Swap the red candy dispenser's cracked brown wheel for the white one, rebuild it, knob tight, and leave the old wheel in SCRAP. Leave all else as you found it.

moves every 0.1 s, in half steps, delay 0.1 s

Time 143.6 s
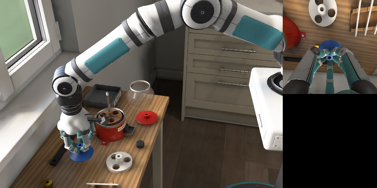C535 R440682433501600500410501457013t500485646i513495646m507511646r492512646l486495646e530569443

R490548479t500515491i481509487m489483487r511480486l522507485
R497532492t500505497i493503496m496494496r504493496l508502496
R502518500t500499500i501500500m500501500r500501500l499500500
R502506502
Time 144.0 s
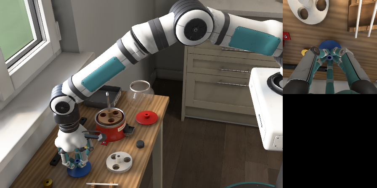C535 R438692429500600500410500457014t500484646i513495646m508512646r491513647l485495646e526578440

Rt500499500m501500500r500500499
R502498502i500500499m500500499r500500499l500500499
Rt500497499i502499499m502502499r498502499l498499499
Rt500493500i508498500m505506500r495506500l493497500
Rt500490500i511497500m507509500r493508500l490496500
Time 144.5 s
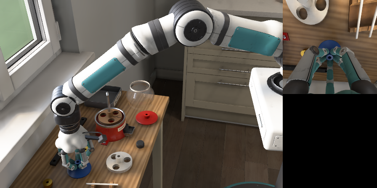C535 R438693429500600500410500457018t500482646i515494646m509514646r490514646l483495646e526579440

Rt500494501i508498501m505506501r495506501l493498501
hold
hold
R503496504
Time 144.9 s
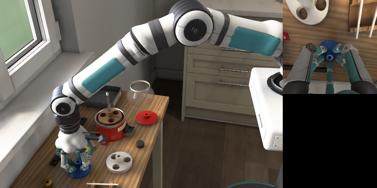C535 R438693429500600500410500457036t500474647i524492646m515521646r485521647l475492647e526579440

hold
hold
hold
R502482502r500499500l501500500
R503460504t500506498i492503497m496493497r505493497l508503497
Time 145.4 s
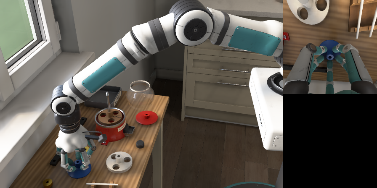C535 R438692429500600500410500457036t500474647i524492647m515521646r484521647l475492647e526579440

R509438515t500502500i499501500m500499500r501499500l502500500
R517424527t500504499i495502498m497496498r503496498l505502498
R525420546t500509495i487504493m492489493r508489493l513504493
R532426561t500499501i501499501m500501501r500501501l499500501
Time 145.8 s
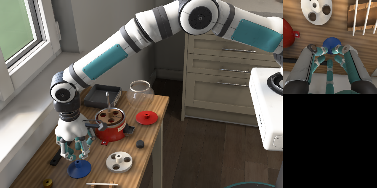C535 R439680432500600500410500457029t500477646i521493646m513518645r487518646l479493646e530570442

R535434567
R535438571t500494503
R538440572
R538440572m501501501
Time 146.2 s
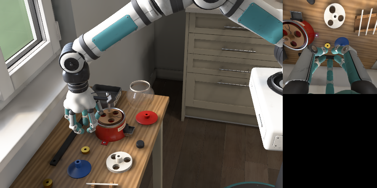C535 R445667444500600500410499457026t500478646i520493646m512517645r488517646l480494646e538557449

R538442574
R538446576
R540452576
R540460574
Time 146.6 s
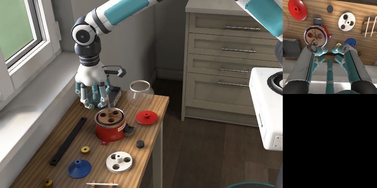C535 R454653463500600500410499457030t500477646i522493646m514519647r487519647l478493647e547547455

R532482561
R522510545
R513544524
R505572507
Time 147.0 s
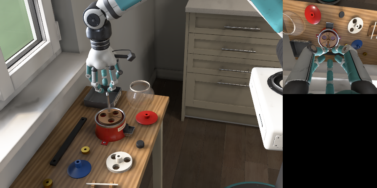C535 R461649476500600500410500457030t500477646i522493646m514519647r487519647l478493647e552543460

R500586500
R502588500
R504574501
R502556502t500501500i499501500m499498500r501498500l502500500
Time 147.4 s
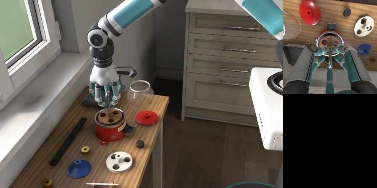C535 R461667477500600500410500457030t500477646i522493646m514519647r487519647l478493647e546549462

R502536500t500505500i496502500m497496500r503496500l505501500
R502520500t500508500m497496500
Rt500505500i495501500m497495500r503496500l505502500
Rt500505500i495501500m497495500r503496500l505502500
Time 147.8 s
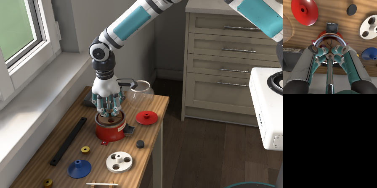C535 R462677477500600500410500457023t500481647i519494647m512516647r489516647l481494647e542553462

Rt500501500i495501500m497496500r501497500
Rt500504498i496502498m496495497r503495497l505502497
Rt500511493i486505491m490486489r510486490l516505490
Rt500519488i477508483m484478481r516478482l525508482
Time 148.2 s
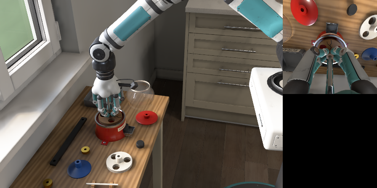C535 R462677477500600500410500457019t500483647i516495647m510514648r490514647l484495648e542553462

R500496502t500521487i474509481m483476479r517476480l527509480
R500484502t500517489i479508485m485480483r514479483l524508483
R502468502t500513492i484506490m489484488r510483488l520506487
R502442502
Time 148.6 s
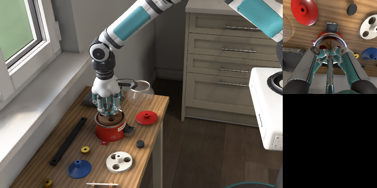C535 R461676477500600500410500457015t500485646i514495645m509512646r492514646l485495646e542553462

R502422502i484507490
R502406502t500514492
R502402502t500516490i481508487m487482485r512480485l522507484
R502406502t500518489i479509485m485479483r513478483l525508482
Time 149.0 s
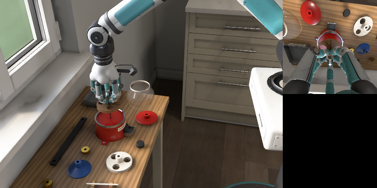C535 R462660477500600500410500457015t500484646i514495645m509512646r491514646l485495646e549546461

R501416506t500520488i476509483m484477481r515476481l527509480
R496442525r514476481
R494474546l527508480
R490508567t500519488i477510483
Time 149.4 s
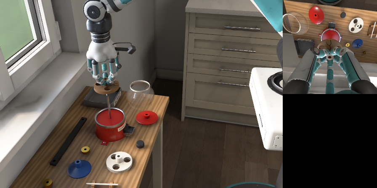C535 R461643479500600500410500457015t500485646i514495645m509512646r491513646l485495646e554541461

R487532582
R487546586
R487552582
R488554579
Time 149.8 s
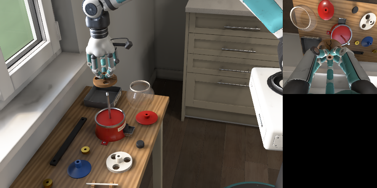C535 R458648496500600500410500457015t500485646i514495645m509512646r491513646l485495646e549548468

R488556577
R487558576r513475480l528508480
R489562573
R490566567
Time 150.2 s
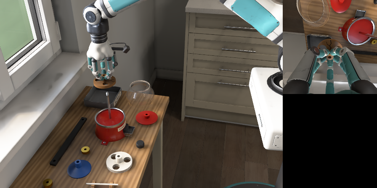C535 R455662513500600500410500457015t500485646i514495645m509512646r491513646l485495646e542559478

R490566557
R495554538
R499538516
R503518504
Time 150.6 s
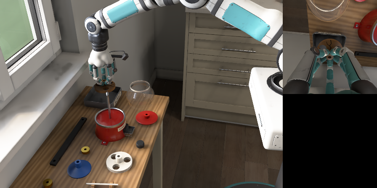C535 R452676525500600500410500457015t500485646i514495645m509512646r491513646l485495646e536572485

Rt500514492i485508490m489483488r509481487l521506486
Rm490484489r508481488l520506487
hold
Ri485507490m490483488
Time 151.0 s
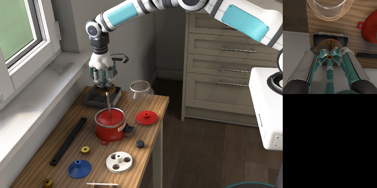C535 R452679526500600500410500457015t500484646i514495645m509513646r491513646l485495646e536573485

hold
R502498498
hold
hold
hold
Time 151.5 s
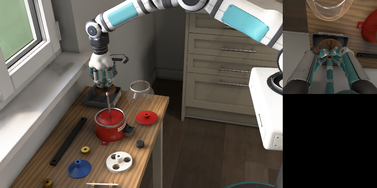C535 R452679526500600500410500457015t500484646i514495645m509513646r491513646l485495646e536573485

R498516500
R496534501
R498546498
R500548500t500511494i489505493m492487491r507485491l516505490
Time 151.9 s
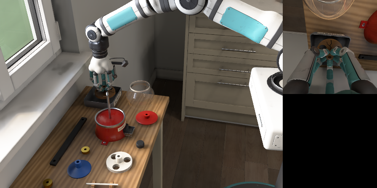C535 R451684526500600500410500457015t500484646i514495645m509513646r491513646l485495646e535576486

R502538500t500504498i496502498m497495497r502495497l506502497
R502520500t500499500i501500500m500501500r500501500l499500500
R502506500
Rt500499500m501500500r499500500
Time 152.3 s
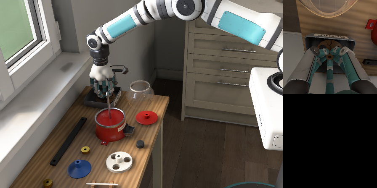C535 R451691526500600500410500457017t500483646i515495646m509514647r490514647l484494647e533581487

Ri501500500m501500500r499500500l500500499
Rt500497499i503499499m502502499r498502499l498499499
Rt500493500i507498500m505506500r496505500l493498500
Rt500490500i509497501m506508500r494507500l490497500
Rt500493500m505506500r496506500l492498500
Rt500497500r498503500l496499500
